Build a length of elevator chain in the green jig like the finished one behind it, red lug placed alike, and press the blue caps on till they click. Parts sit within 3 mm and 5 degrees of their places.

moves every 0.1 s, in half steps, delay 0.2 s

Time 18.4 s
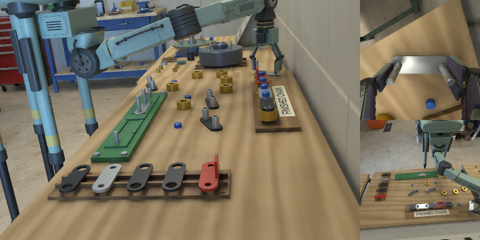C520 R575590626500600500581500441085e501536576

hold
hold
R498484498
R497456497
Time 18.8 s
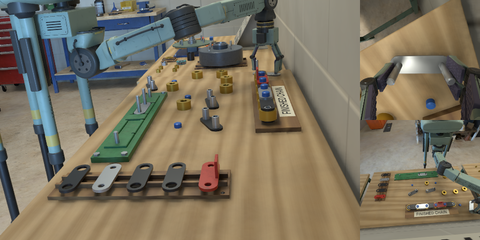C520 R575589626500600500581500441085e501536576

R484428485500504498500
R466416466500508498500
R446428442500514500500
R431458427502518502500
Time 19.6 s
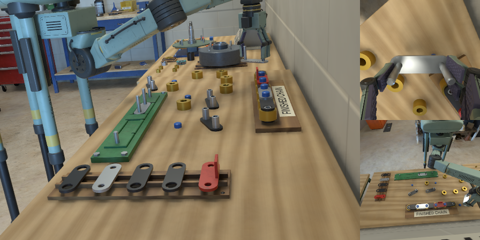C520 R559573609501600500571499430085e489525558

R418504415500522502500
R416504414500522502500e423520417
R418504415500522502500e424530422
R420504415500522502500
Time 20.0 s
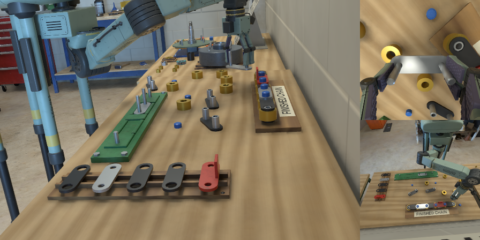C520 R541573590501600500558499419085e470525534

R418502413500522502500
R418502415500522502500
R416504414498522502500
R418504415498522502500
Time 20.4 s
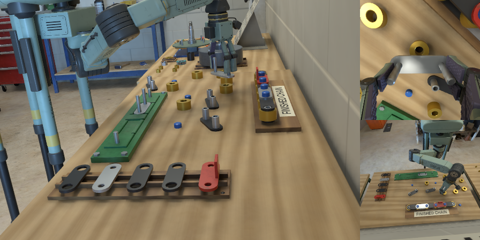C520 R526574575501600500547500412085e456528524

R418504415500522502500
R418504413500522502500
R418502413500522502500e384500486
R420502415500522500500
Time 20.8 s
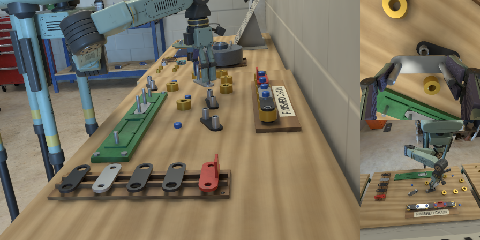C520 R510575557500600500532500405085e434529516

R418502413500522500500
R418504415500522500500
R421502417500520502500
R421502417498522502500
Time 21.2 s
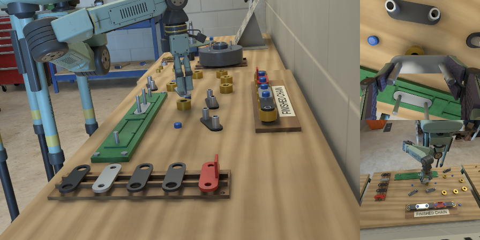C520 R493576540501600500517500402085e410531513

R420502415498522502500
R421504417500522500500e413496531
R421504417500520500500e414484539
R416504416498522500500e423490539
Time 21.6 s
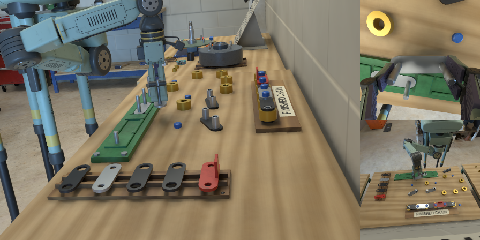C520 R475577521500600500500500400085e386535517

R429508425498520500500
R441516437500516502500
R462514459500510502500
R484508481
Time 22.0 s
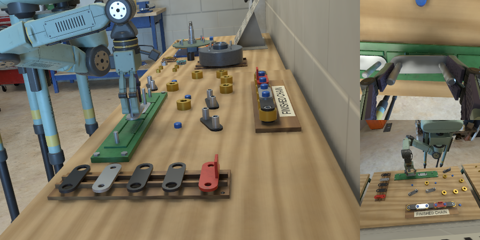C520 R460579505500600500487500401085e373536524

hold
hold
R500498502
R500508502
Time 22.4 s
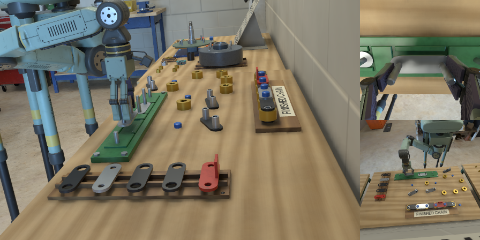C520 R457580503500600500485500401085e372537524

R502522502
R502532500500502500500
R502526500
R500514500
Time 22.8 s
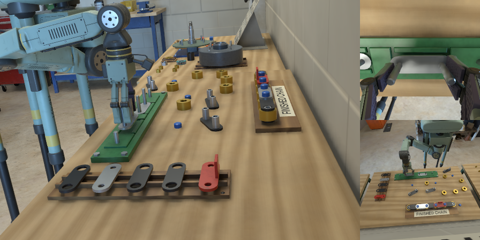C520 R458583503500600500484500401085e372538524

hold
hold
R500500500500500500524
hold
